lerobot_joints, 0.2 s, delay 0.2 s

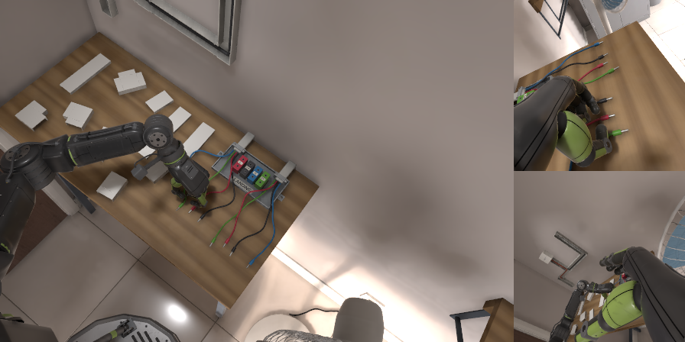R joints -6 69 40 139 -55 41 -109, 307 -168 384, -11 99 -1, 99 11 -1, 96, tips 15 -12 123, 21 106 124, 4 106 125, -13 107 122, -28 104 102. L joints 53 52 -47 86 99 -78 -38, 483 248 35, -19 -7 -98, -43 90 1, 7, tips 17 -31 107, 18 -63 108, 6 -43 74, -10 -41 66, -21 -39 60. Torso joints 400. Base. Camera 321 -88 1043, 33 27 -90, 80 -59 11
{"right_j1.pos": -6.3, "right_j2.pos": 68.7, "right_j3.pos": 39.8, "right_j4.pos": 139.1, "right_j5.pos": -55.1, "right_j6.pos": 41.0, "right_j7.pos": -108.8, "right_grip.pos": 100, "right_thumb_x.pos": 14.9, "right_thumb_y.pos": -12.0, "right_thumb_z.pos": 123.1, "right_index_x.pos": 21.1, "right_index_y.pos": 105.6, "right_index_z.pos": 124.2, "right_middle_x.pos": 3.9, "right_middle_y.pos": 106.3, "right_middle_z.pos": 125.3, "right_ring_x.pos": -12.5, "right_ring_y.pos": 106.7, "right_ring_z.pos": 121.6, "right_little_x.pos": -28.1, "right_little_y.pos": 104.4, "right_little_z.pos": 102.2, "left_j1.pos": 52.9, "left_j2.pos": 52.2, "left_j3.pos": -47.1, "left_j4.pos": 85.8, "left_j5.pos": 98.6, "left_j6.pos": -78.3, "left_j7.pos": -37.9, "left_grip.pos": 8, "left_thumb_x.pos": 17.2, "left_thumb_y.pos": -30.7, "left_thumb_z.pos": 106.5, "left_index_x.pos": 18.0, "left_index_y.pos": -63.0, "left_index_z.pos": 107.9, "left_middle_x.pos": 6.1, "left_middle_y.pos": -43.2, "left_middle_z.pos": 74.2, "left_ring_x.pos": -9.7, "left_ring_y.pos": -40.7, "left_ring_z.pos": 66.1, "left_little_x.pos": -21.5, "left_little_y.pos": -39.1, "left_little_z.pos": 59.7, "t1.pos": 399.7, "forward.pos": 0.0, "left.pos": 0.0, "turn_left.pos": 0.0}

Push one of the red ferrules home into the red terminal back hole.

{"right_j1.pos": -6.3, "right_j2.pos": 68.7, "right_j3.pos": 39.9, "right_j4.pos": 139.1, "right_j5.pos": -55.1, "right_j6.pos": 41.0, "right_j7.pos": -108.8, "right_grip.pos": 100, "right_thumb_x.pos": 14.9, "right_thumb_y.pos": -12.0, "right_thumb_z.pos": 123.1, "right_index_x.pos": 21.1, "right_index_y.pos": 105.6, "right_index_z.pos": 124.3, "right_middle_x.pos": 3.9, "right_middle_y.pos": 106.3, "right_middle_z.pos": 125.3, "right_ring_x.pos": -12.6, "right_ring_y.pos": 106.7, "right_ring_z.pos": 121.6, "right_little_x.pos": -28.2, "right_little_y.pos": 104.3, "right_little_z.pos": 102.2, "left_j1.pos": 52.7, "left_j2.pos": 50.9, "left_j3.pos": -47.6, "left_j4.pos": 84.7, "left_j5.pos": 97.7, "left_j6.pos": -77.7, "left_j7.pos": -38.1, "left_grip.pos": 8, "left_thumb_x.pos": 17.2, "left_thumb_y.pos": -30.7, "left_thumb_z.pos": 105.9, "left_index_x.pos": 17.9, "left_index_y.pos": -62.7, "left_index_z.pos": 108.2, "left_middle_x.pos": 6.0, "left_middle_y.pos": -43.2, "left_middle_z.pos": 74.6, "left_ring_x.pos": -9.8, "left_ring_y.pos": -41.0, "left_ring_z.pos": 66.2, "left_little_x.pos": -20.5, "left_little_y.pos": -39.1, "left_little_z.pos": 59.7, "t1.pos": 399.7, "forward.pos": -0.1, "left.pos": 0.0, "turn_left.pos": 0.0}
